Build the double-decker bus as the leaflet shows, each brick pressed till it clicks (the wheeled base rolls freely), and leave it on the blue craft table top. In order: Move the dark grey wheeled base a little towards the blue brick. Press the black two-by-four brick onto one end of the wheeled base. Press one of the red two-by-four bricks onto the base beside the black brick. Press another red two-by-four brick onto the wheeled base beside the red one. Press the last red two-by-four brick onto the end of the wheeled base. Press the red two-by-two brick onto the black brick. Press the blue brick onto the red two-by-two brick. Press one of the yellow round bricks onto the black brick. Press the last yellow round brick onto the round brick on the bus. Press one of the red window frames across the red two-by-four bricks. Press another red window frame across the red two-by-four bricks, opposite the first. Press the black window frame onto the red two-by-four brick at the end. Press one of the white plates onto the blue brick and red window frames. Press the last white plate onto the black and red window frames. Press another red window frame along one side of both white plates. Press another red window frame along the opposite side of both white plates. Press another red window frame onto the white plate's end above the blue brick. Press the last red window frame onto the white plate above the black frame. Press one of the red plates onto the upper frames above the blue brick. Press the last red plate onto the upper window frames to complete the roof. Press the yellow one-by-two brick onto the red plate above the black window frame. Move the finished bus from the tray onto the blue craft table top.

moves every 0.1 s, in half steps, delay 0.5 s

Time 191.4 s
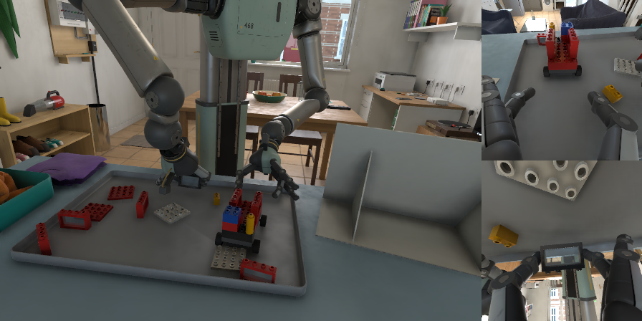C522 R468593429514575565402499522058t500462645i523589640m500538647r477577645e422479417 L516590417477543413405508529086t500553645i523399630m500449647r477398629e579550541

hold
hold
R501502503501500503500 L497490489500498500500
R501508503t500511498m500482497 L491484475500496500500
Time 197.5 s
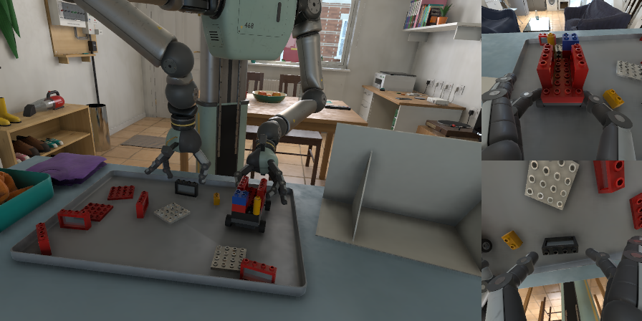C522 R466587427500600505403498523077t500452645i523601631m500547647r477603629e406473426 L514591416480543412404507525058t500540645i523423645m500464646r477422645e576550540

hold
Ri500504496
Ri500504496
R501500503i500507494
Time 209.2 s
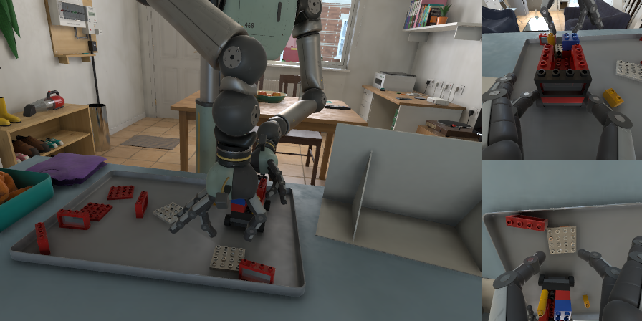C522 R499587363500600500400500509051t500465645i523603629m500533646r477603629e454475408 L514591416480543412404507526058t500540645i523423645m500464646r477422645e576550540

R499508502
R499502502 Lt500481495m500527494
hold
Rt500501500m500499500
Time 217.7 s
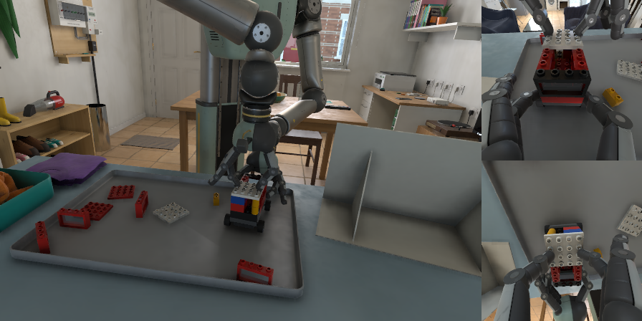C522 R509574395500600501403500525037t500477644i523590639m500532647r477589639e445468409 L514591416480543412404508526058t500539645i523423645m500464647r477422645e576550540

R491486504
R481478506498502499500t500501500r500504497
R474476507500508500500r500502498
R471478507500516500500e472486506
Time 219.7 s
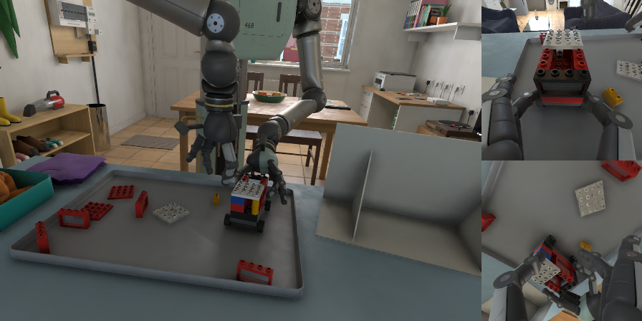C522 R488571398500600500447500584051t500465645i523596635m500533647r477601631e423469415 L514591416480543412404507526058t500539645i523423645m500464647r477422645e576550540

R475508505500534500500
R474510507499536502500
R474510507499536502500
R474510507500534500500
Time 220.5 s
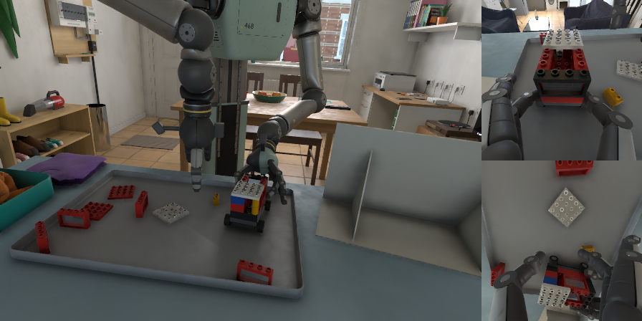C522 R476576399500600500500500600051t500465645i523596635m500533647r477601631e414471420 L514591416480543412404507526058t500539645i523423645m500464647r477422645e576550540

R474514507500534500500
R477514506498536499500
R479514505498536499500
R481516506500532500500
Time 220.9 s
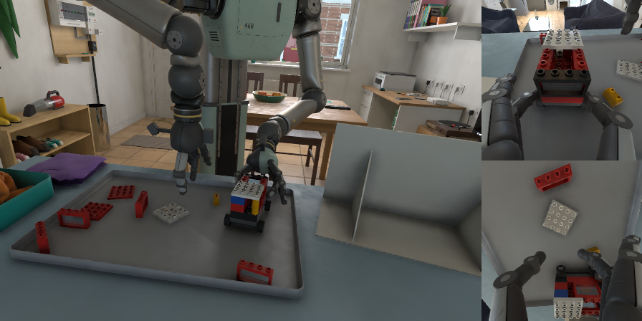C522 R471578400500600500523500597051t500465645i523596635m500533647r477601631e410472423 L514591416480543412404507526058t500539645i523423645m500464647r477422645e576550540

R482516504500528500500
R486512504500520500500
R494506503
hold
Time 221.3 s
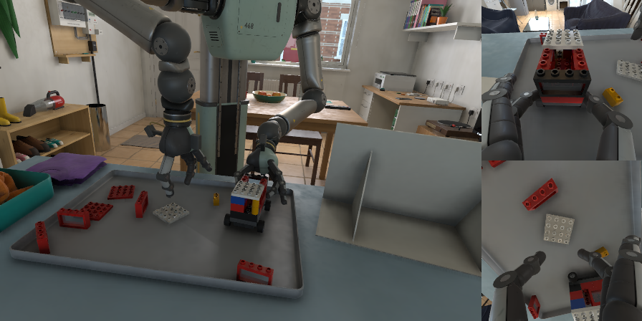C522 R466582401500600500551500586051t500465645i523596635m500533647r477601631e406473426 L514591416480543412404507526058t500539645i523423645m500464647r477422645e576550540

hold
hold
hold
R498512504500502500500
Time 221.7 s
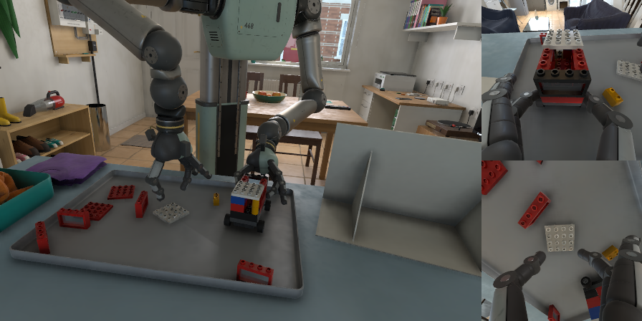C522 R463585401500600500563500577051t500465645i523596635m500533647r477601631e405474427 L514591416480543412404507526058t500539645i523423645m500464647r477422645e576550540

R496526503500504500500e511504492
R496534503
R499534502
R498532504
R501522503
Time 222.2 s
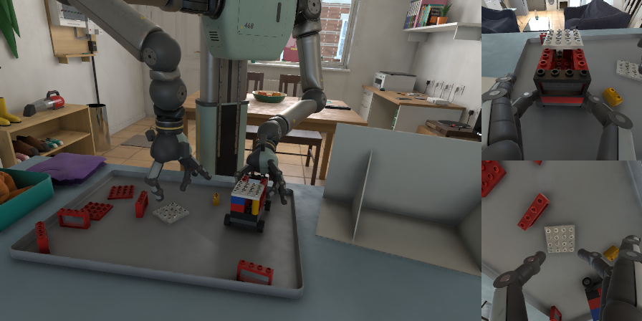C522 R463585401500600500563500577051t500465645i523596635m500533647r477601631e405475427 L514591416480543412404507526058t500539645i523423645m500464647r477422645e576550540

R501514503
R501508503
hold
hold
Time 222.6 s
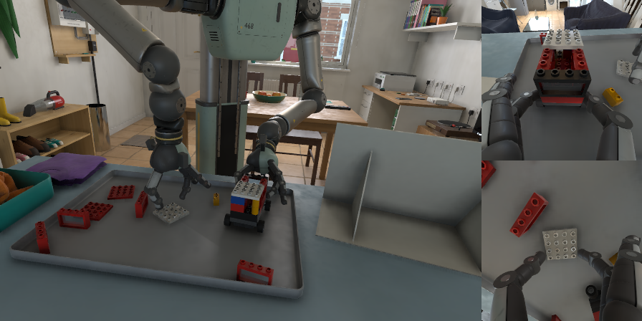C522 R462593402500600500565500576051t500465645i523596635m500533647r477601631e408476425 L514591416480543412404507526058t500539645i523423645m500464647r477422645e576550540

Rt500501500i500506494m500498500r500502498
Rt500505500m500495500
hold
Rt500505500m500495500
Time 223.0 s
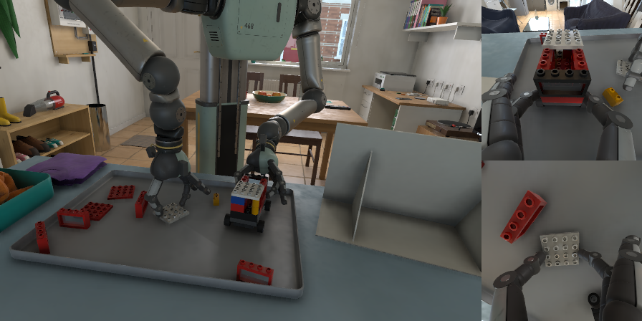C522 R462596402500600500564500576051t500465645i523596635m500533647r477601631e408477424 L514591416480543412404507526058t500539645i523423645m500464647r477422645e576550540

Rt500505500m500495500
Rt500505500m500495500
Rt500505500m500495500
Rt500505500m500499500
Rt500505500
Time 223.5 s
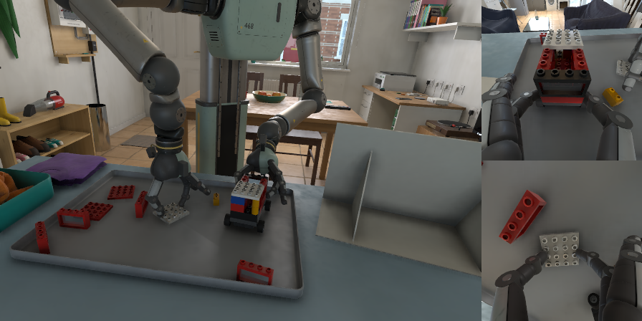C522 R462596402500600500564500576042t500469645i523598633m500528647r477600632e408477424 L514591416480543412404507526058t500539645i523423645m500464647r477422645e576550540

Rt500501500m500498500
Rt500505499i500504497m500491498r500502498
Rt500509497i500501499m500483495r500499501
R501498503t500513496i500497503m500478493r500495504
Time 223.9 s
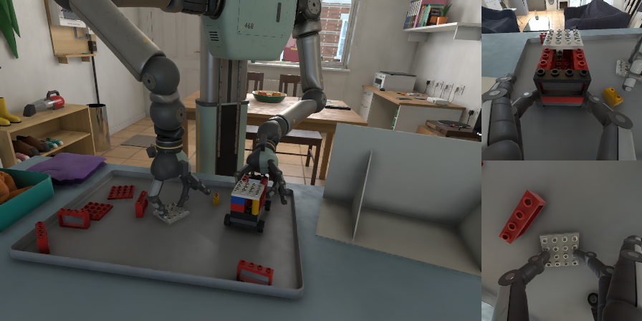C522 R462596402500600500564500576036t500473645i523598633m500526647r477600632e408477424 L514591416480543412404507526058t500539645i523423645m500464647r477422645e576550540

R505490503i500493505r500493505
R512478504500502500500i500494505r500493505
R521460507499510502500i500493505r500493505
R529446509499520502500i500493504r500493504
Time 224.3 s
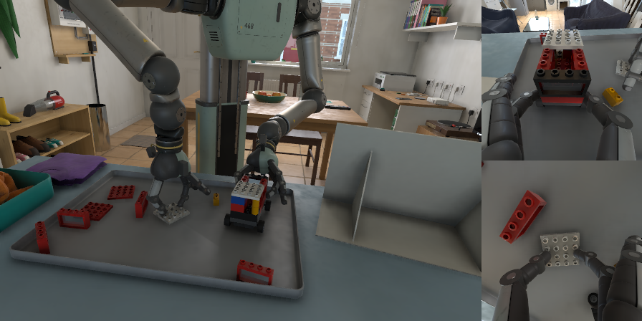C522 R462596402500600500564500576035t500474645i523599632m500527647r477599632e408477424 L514591416480543412404507526058t500539645i523423645m500464647r477422645e576550540

R537440511500528500500i500495503r500493504
R542438511500534500500i500495503r500495503
R547438514500536500500i500493504r500494503
R550440513500538500500e528484481
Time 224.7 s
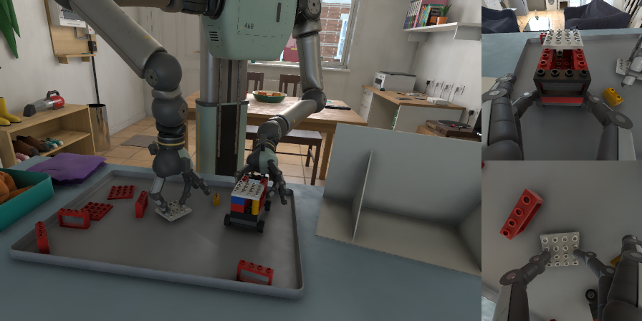C522 R465590402500600500568500573035t500474645i523591638m500526647r477591639e408476424 L514591416480543412404507526058t500539645i523423645m500464647r477422645e576550540

R552442514502538501500e534482477
R554444513502536501500r500496502e537482477
R558450515500536500500e543482475
R564454516500538500500e554474470
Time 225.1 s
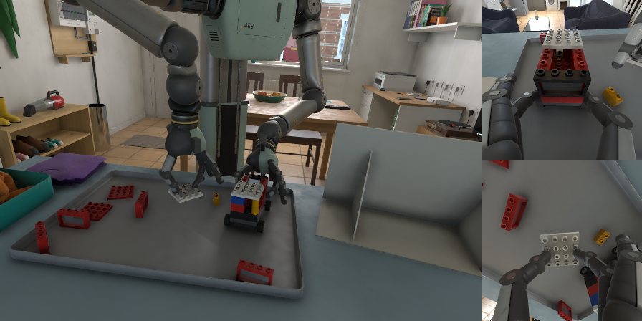C522 R473579404500600500582500557035t500474645i523585642m500526647r477584642e410474423 L514591416480543412404507526058t500539645i523423645m500464647r477422645e576550540

R568464518500538500500e566464469 Le497498496
R572472518500536500500e574456471
R571486519500536500500e577466475
R572498518500538500500
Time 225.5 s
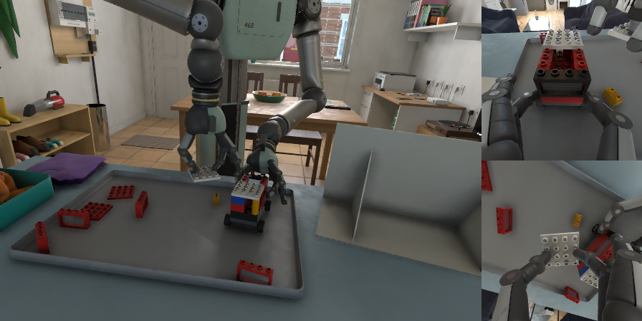C522 R485567407500600500595500532035t500474645i523581644m500526647r477579645e418469418 L514591416480543412404507526058t500539645i523423645m500464647r477422645e576550540

R564518516500538500500
R554534513500536500500
R537534511500530500500
R521526507501522498500
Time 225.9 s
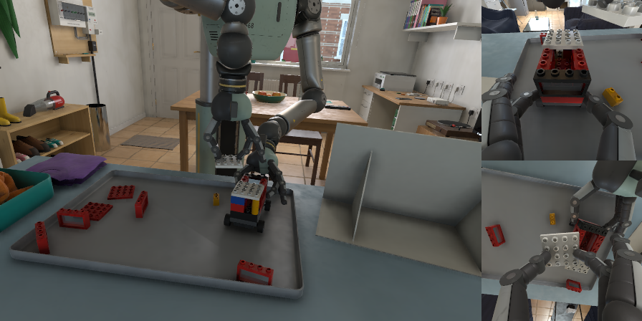C522 R500562410500600500600500505035t500474645i523581644m500526647r477578645e433462412 L514591416480543412404507526058t500539645i523423645m500464647r477422645e576550540

R509512505
R503504504
R501500503498500499500
hold
